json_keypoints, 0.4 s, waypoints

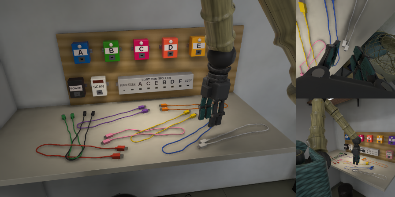R 208 -638 114, 6 3 -100, -50 87 -1, 42. Base. Camera 386 38 527, 6 -89 -44, -100 -5 -3
{"arm": {"points": [200.7, -642.1, 234.0, 223.9, -665.3, 114.5, 193.0, -611.6, 114.1]}, "base": [0.0, 0.0, 0.000]}

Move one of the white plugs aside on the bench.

{"arm": {"points": [209.1, -639.3, 234.6, 232.4, -662.1, 115.1, 200.7, -608.9, 114.8]}, "base": [0.0, 0.0, -0.003]}
